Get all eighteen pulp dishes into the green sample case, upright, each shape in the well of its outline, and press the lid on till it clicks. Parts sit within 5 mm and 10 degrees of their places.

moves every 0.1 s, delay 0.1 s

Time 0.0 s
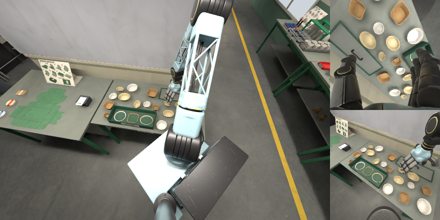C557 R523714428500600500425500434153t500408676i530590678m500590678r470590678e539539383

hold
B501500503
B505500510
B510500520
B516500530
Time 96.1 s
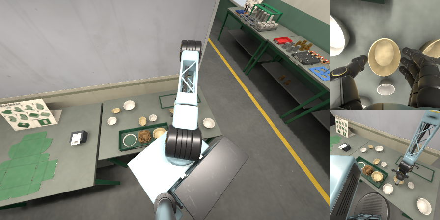C557 R537781400500600502474498597090t500440676i530553678m500553678r470554678e535596412

Rt500504500i500495500m500495500r500495500
Rt500499500i500495500m500501500r500495500
Ri500495500m500501500r500495500
Ri500495500r500495500
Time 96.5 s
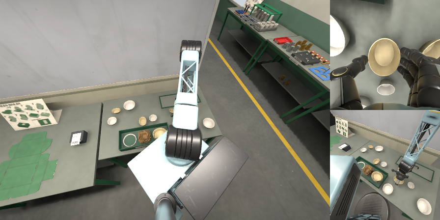C557 R538781400500600502474498597088t500441676i530548678m500552678r470549678e535596412

Ri500495500r500495500
Ri500499500r500495500
Ri500501500r500495500
Rr500495500
Rt500504500i500498500m500499500r500499500
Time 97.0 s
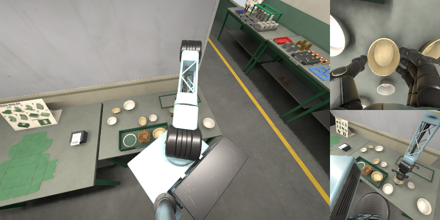C557 R538781400500600502474498597090t500440676i530546678m500553678r470543678e535596412

Rt500507500i500496500m500497500r500499500
Rt500508500r500498499
Rm500497500r500497499
Rt500507500i500496499m500497500r500495499
Ri500495499
hold
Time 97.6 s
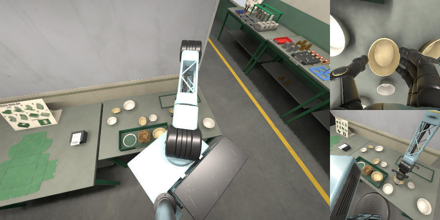C557 R538781400500600502474498597085t500442676i530545678m500551678r470543678e535596412

hold
R500490500
R500479500
R499466499
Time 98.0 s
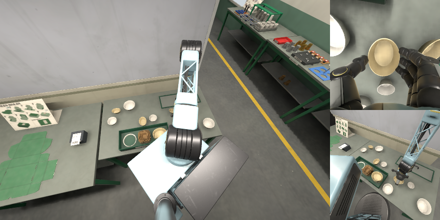C557 R537780399500600502474498597084t500442676i530544678m500550678r470543678e535595411

R496460496
R488458491500501500500
R478462484
R467474476499501500500e473476493
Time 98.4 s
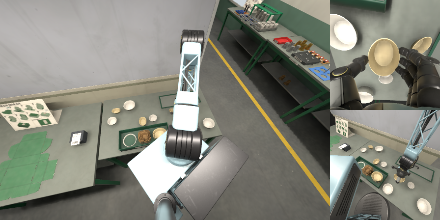C557 R536764398500600502475498597084t500442676i530544678m500550678r470543678e533580408

R460486471499501500500e466490498
R457496468499502500500e460501502
R456499468e457505503
R456501467500502500500e457508502
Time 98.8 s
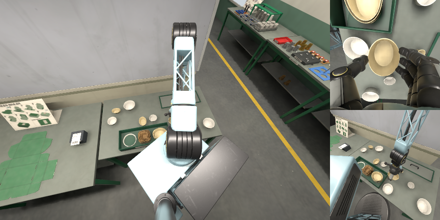C557 R521757387500600502476498597084t500442676i530544678m500550678r470543678e520573406

R456500468e456508500
R456500468499502501500e455509498
R457501468e455509497
R460505470e458514497
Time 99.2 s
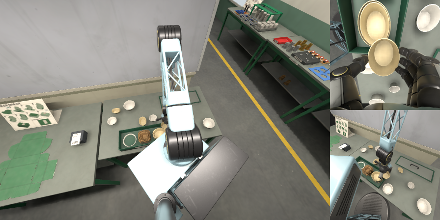C557 R503757375500600502479498598084t500443676i530544678m500550678r470543678e502576406

R465509474500501500500e463518498
R476514481e474522501
R486517489e485523503
R494512495e493516502
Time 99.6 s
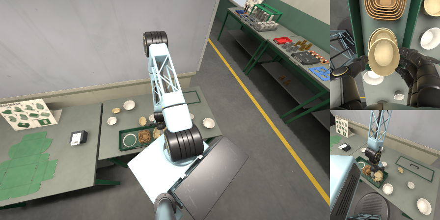C557 R489760364500600502481499598084t500443676i530544678m500550678r470543678e486583406

hold
R500500500
R500500500
hold
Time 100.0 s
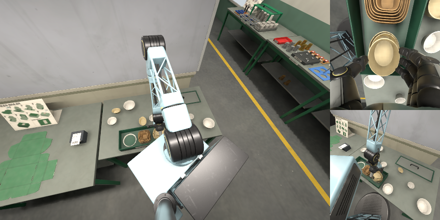C557 R488763363500600501480499598084t500443676i530544678m500550678r470543678e484587406

hold
hold
R500509500500501500500
R500518501
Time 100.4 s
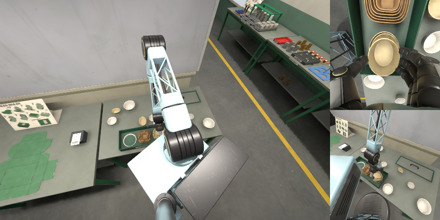C557 R487763363500600501480499598084t500443676i530544678m500550678r470543678e484587406

R499522501
R499518500
R500513500
R501509500
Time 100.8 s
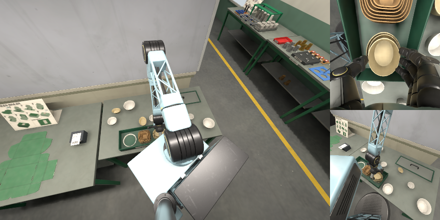C557 R487771363500600501481499598084t500443676i530544678m500550678r470543678e484595408

R500505501
hold
hold
hold
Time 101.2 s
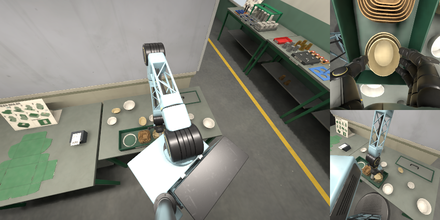C557 R487774363500600501481499598084t500443676i530544678m500550678r470543678e484598409

Rt500494499i500505500m500505500r500505500
hold
Rt500494499
Rt500494499i500505500m500505500r500505500
Rt500497500i500505500m500505500r500505500
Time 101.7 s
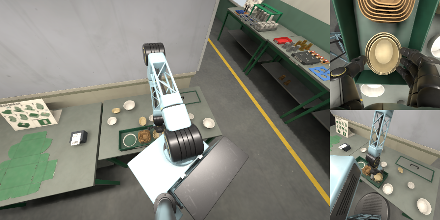C557 R487774363500600501481499598093t500438675i530548678m500554678r470547678e484598409

Ri500505500m500505500r500505500
Ri500505500m500505500r500505500
Rt500499501i500505500m500504500r500505500
Ri500505500m500503500r500505500
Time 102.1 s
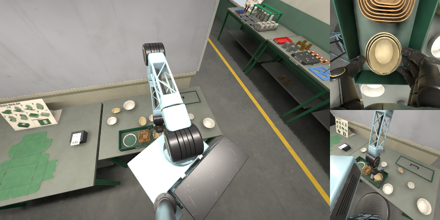C557 R487774363500600501481499598101t500435675i530553678m500559678r470552678e484598409

Ri500505500r500504500
Rt500498500i500504500r500504500
Rt500498500i500503500
R500498500t500503500i500502500m500499500r500504500
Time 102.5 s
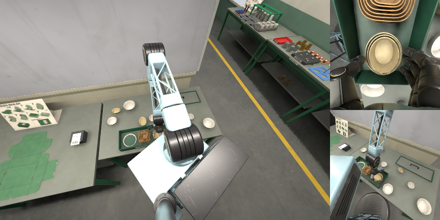C557 R487774363500600501481499598105t500434676i530559678m500562678r470557678e484598409

R499487501t500500501i500505500m500503500r500506500
R496475504t500497500i500508500m500506500r500509500
R485471514501497500500t500492500i500511500m500509500r500511500
R474476523500494500500t500489500i500512500m500511500r500512500
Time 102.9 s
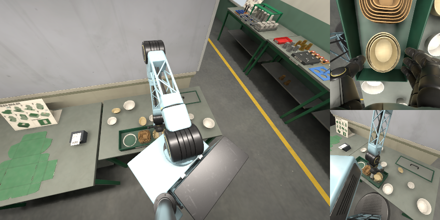C557 R487769364500600502481498598107t500433676i530563678m500564679r470563678e483592407

R464486533500492500500t500487500i500512500m500512500r500512500
R461494537500491500500t500488500i500511500m500512500r500512500
R460499538500490500500t500487500i500511500m500511500r500511500
R460500538500490500500t500492500
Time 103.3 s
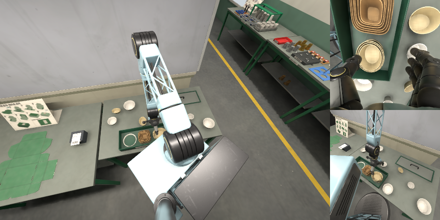C557 R474762376499600502472498596134t500421676i530578678m500578679r470578678e473580400

R459500538500491500500
R459499539500491500500
R460499539500491500500
R460500538501490500500
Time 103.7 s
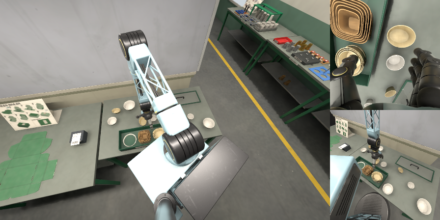C557 R458762392499600501459499591149t500413676i530585678m500585679r470585678e461577393

R460500538501490500500
R460499538501491500500
R460499538500491500500
R460500538500491500500
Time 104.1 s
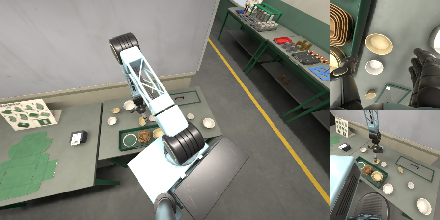C557 R441762407499600501447499585149t500412676i530585678m500585679r470585678e452578388

R460500538501491500500
R460500539501491501500
R460500538501491501500
R461500539501491500500
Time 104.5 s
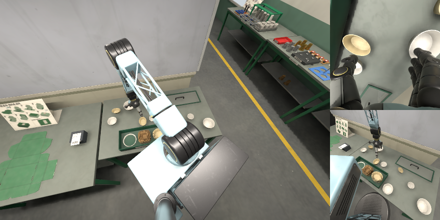C557 R425762423499600501436499577149t500412676i530585678m500585679r470585678e446584386

R460500538501490500500
R460501537500490500500e491528501
R463504535500491501500e492531502
R467508532501493501500e495534504
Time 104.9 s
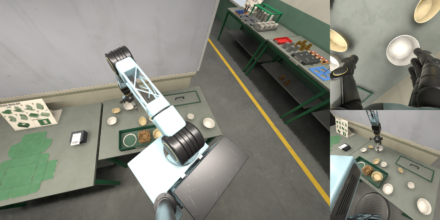C557 R409762439500600500426500567149t500412676i530585678m500585679r470585678e442594387

R476514523501495501500e497533504
R485517514501497501500
R494512507
hold
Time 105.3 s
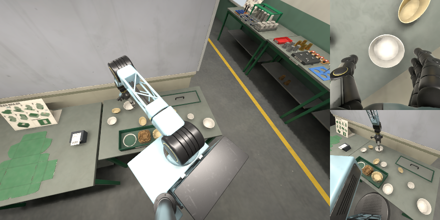C557 R398767448499600500421500561149t500412676i530585678m500585679r470585678e440608388

hold
hold
hold
hold
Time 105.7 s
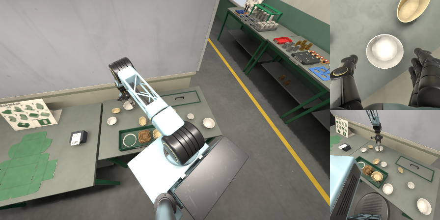C557 R398768449499600501421499561149t500412676i530585678m500585679r470585678e440609388

R500510501t500504500i500497500m500498500r500497500
R500520501t500505500i500495500m500496500r500496500
R500525500t500505500r500496500
R499520501t500503500i500496500m500497500r500496500
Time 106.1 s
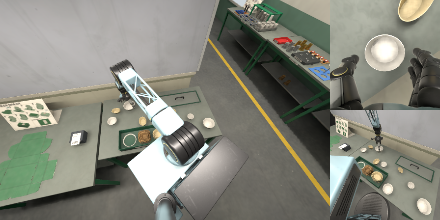C557 R398774449499600500421499561142t500416676i530581678m500582679r470582678e440613388

R500516500t500503500i500496500m500497500r500496500
R500511500501500500500i500496500r500496500
R501507500t500502500i500496500m500497500r500496500
Rt500503499i500496499m500497499r500496499
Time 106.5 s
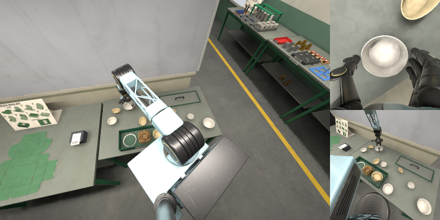C557 R397780449499600501421499561136t500420676i530576678m500578679r470577679e440620388

Ri500496499r500496499
Rt500503500i500496500m500497500r500496500
Rt500503500i500494500m500496500r500495500
Rt500504500i500494500m500495500r500494500
Rt500504500i500495500
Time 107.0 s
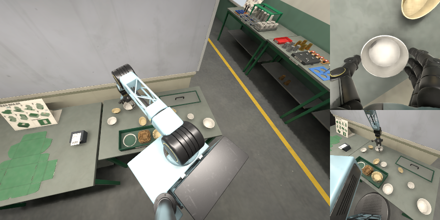C557 R398780449499600501421498561129t500423676i530571678m500574678r470571678e440620388

Rt500499500i500494500m500501500r500495500
Ri500499500r500494500
hold
Rt500504500i500498500m500499500r500499500
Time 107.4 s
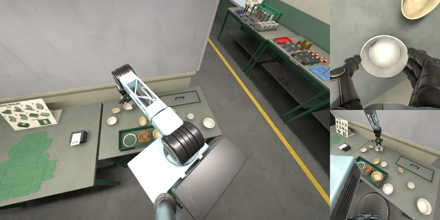C557 R398780449499600501421498561129t500422676i530566678m500574678r470565678e440620388

Rt500508501i500497500m500497500
Rt500511502i500495501m500496501r500498501
Rr500496501
Rt500509501i500494501m500496501r500494501
Rt500508501
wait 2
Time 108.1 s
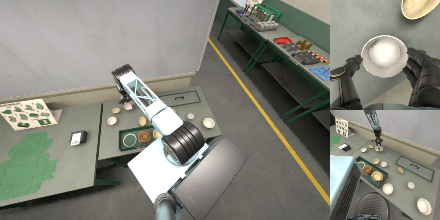C557 R398780449499600501421498561123t500426676i530566678m500572679r470565678e440620388

R500489500
R500477500
R499462499
R501457493
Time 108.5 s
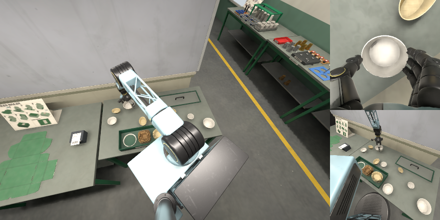C557 R398774449499600502421498561123t500426676i530565678m500572679r470565678e440616388

R502456482
R505462468
R507475455
R508488447
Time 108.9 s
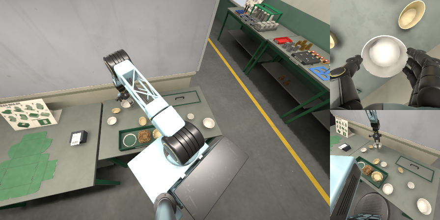C557 R399757441498600502421497561123t500426676i530565678m500572679r470564678e440596385

R509497444
R508499444
R509500444
R508500443
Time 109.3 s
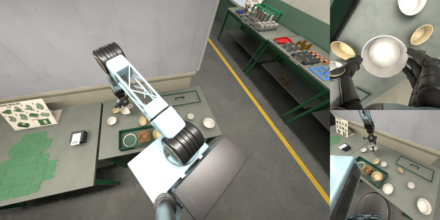C557 R402756418498600502421498561122t500426676i530565678m500571679r470564678e436583377

R509500444
R509500444
R509500444
R508500444
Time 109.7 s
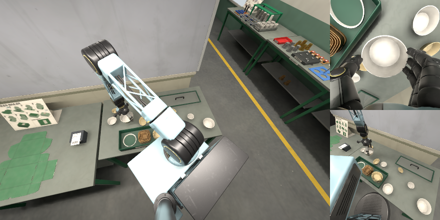C557 R406756395499600502421498561122t500426676i530565678m500571679r470564678e431576369

R508500443
R509500443498499499500
R509500444
R509501445
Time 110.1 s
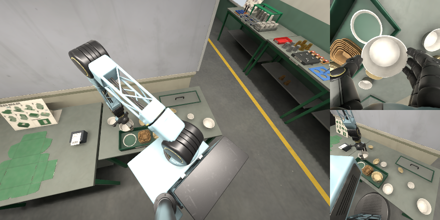C557 R409756372499600501421499561122t500426676i530565678m500571679r470564678e426572360

R508504447
R507508453
R506515466
R504518480
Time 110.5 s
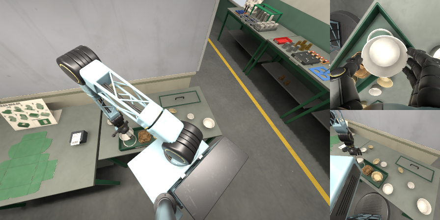C557 R412758352499600501421499561122t500426676i530565678m500571679r470564678e419572350

R501513492
R500505498
hold
hold
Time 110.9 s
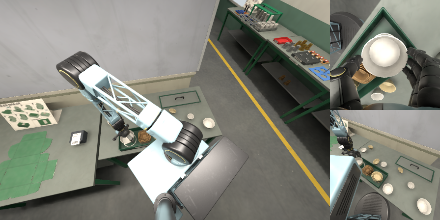C557 R413762348499600500421499561122t500426676i530565678m500571679r470564678e416577349

hold
R500514501
R501529500
R501536500
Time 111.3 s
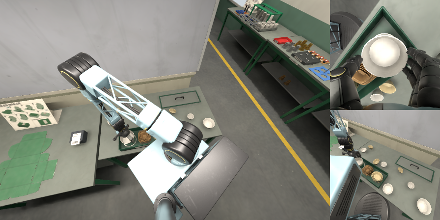C557 R412766349500600500421499561122t500426676i530565678m500571679r470564678e415578349

R500531501501500501500
R500522500
R501514500
R500507500
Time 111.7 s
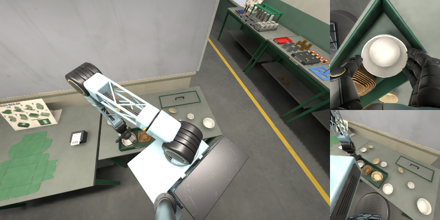C557 R413777349499600501421499561122t500426676i530565678m500571679r470564678e412591352

hold
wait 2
Rt500501501i500504500m500502500r500505500
Rt500503501i500505499
Rm500503499
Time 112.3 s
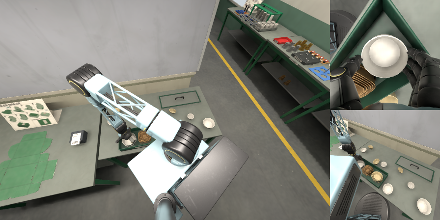C557 R413778349499600501421499561124t500426676i530566678m500572679r470566678e412593352

Rt500503501i500504499m500503499r500504499
Ri500501500m500502500r500503500
Ri500499501m500499501
hold
Rt500497500i500500501m500499501r500502500
Rt500496499r500503499
Rt500495499i500501500r500504499
Ri500501500r500505499
Rt500498500i500502500r500504499
